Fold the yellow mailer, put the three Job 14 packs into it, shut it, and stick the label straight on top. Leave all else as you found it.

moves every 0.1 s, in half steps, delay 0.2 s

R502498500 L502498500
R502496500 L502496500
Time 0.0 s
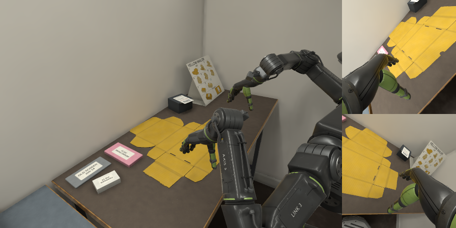C528 R578598464500600501441500580096t515488623i521606624m504606625r487607622l472604602e655560489 L525614393500600501560501420096t515512623i521394624m504394625r487393622l472396602e543614316

R502488500e498490500 L502488500e500492500
R502478500e498478500 L502476500e500480500
R502470500e498468500 L502468500e502470498
R502462500e498462500 L502460500e502464498
R502452500e498456498 L502452502e500458500
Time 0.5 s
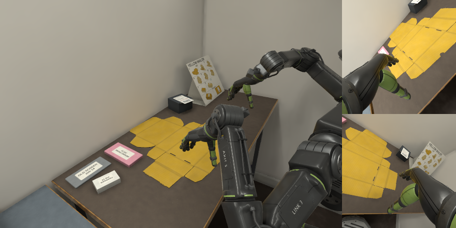C528 R578593464500600501441500580096t515488623i521606624m504606625r487607622l472604602e655556489 L525609393500600501560501420096t515512623i521394624m504394625r487393622l472396602e543610316

R502444500e499452496 L502444502e496452501
R502448500e499454496 L502448500e498454502
R502456500e498458498 L502454500e500460500
R502458500e498460500 L502456500e500460500
R504460503e498460500 L502460500e502462498
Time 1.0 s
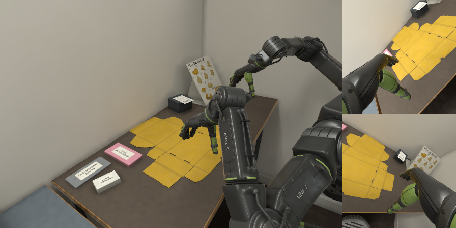C528 R578581464500600501441500580096t515488623i521606624m504606625r487607622l472604602e655543488 L525596393500600501560501420096t515512623i521394624m504394625r487393622l472396602e543597316

R504458501e498460500 L502460500e502462498
R502456500e498458498 L504456501e500460500
R502458500e498458498 L504456501e500462500
R502458500e498460498 L502458500e500462500
R502460500e498462500 L502458500e500464500
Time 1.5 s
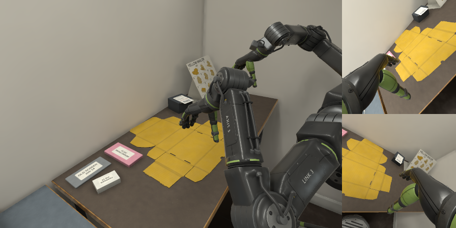C528 R578570464500600501441500580096t515488623i521606624m504606625r487607622l472604602e655532488 L525585393500600501560501420096t515512623i521394624m504394625r487393622l472396602e543586316

R502458500e498460500 L502458500e500462500
R504460501e498460500 L502460500e502464498
R504460499e498460500 L502460500e502464498
R504458499e498460498 L504456499e500462500
R502460500e498462498 L504458499e500464500
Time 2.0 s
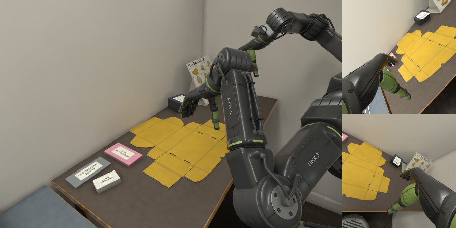C528 R578559464500600501441500580096t515488623i521606624m504606625r487607622l472604602e655521488 L525574393500600501560501420096t515512623i521394624m504394625r487393622l472396602e543575316

R502462500e496464499 L504462501e500466500
R504458499e496460499 L502460500e502462498
R504456499e498456498 L502454500e502458498
R504460501e498458500 L504458499e502462500
R504466501e498462502 L504466499e504468499
